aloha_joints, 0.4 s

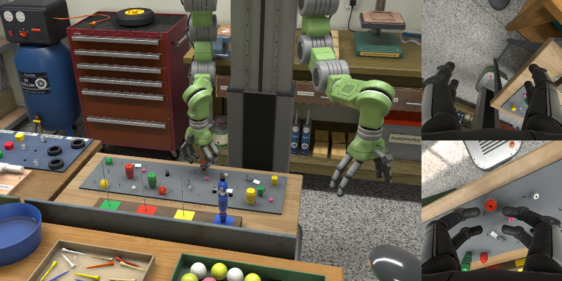R joints -11 -33 41 96 132 131 76, 350 -145 39, 0 0 -100, 38 92 0, 34, tips 18 -25 130, 18 24 130, -18 25 131, -18 -24 131. L joints 20 5 63 40 127 138 -130, 538 366 162, 0 0 -100, 53 -85 -1, 126, tips 18 74 147, 18 -74 147, -18 -74 147, -18 74 147. Torso joints 825. Base. Camera 1589 222 871, -84 -22 -50, -24 97 -2
[0.350, 0.090, 1.093, 0.697, 2.224, 2.402, -2.273, 1.00, 0.018, 0.074, 0.147, 0.018, -0.074, 0.147, -0.018, -0.074, 0.147, -0.018, 0.074, 0.147, -0.194, -0.575, 0.714, 1.679, 2.311, 2.282, 1.326, 0.27, 0.018, -0.025, 0.130, 0.018, 0.024, 0.130, -0.018, 0.025, 0.131, -0.018, -0.024, 0.131, 0.825, 0.000, 0.000, 0.000]

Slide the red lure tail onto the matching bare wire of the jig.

[0.350, 0.090, 1.093, 0.697, 2.225, 2.402, -2.273, 1.00, 0.018, 0.074, 0.147, 0.018, -0.074, 0.147, -0.018, -0.074, 0.147, -0.018, 0.074, 0.147, -0.197, -0.566, 0.696, 1.674, 2.324, 2.262, 1.342, 0.28, 0.018, -0.026, 0.130, 0.018, 0.025, 0.130, -0.018, 0.026, 0.131, -0.018, -0.025, 0.131, 0.825, 0.000, 0.000, 0.000]
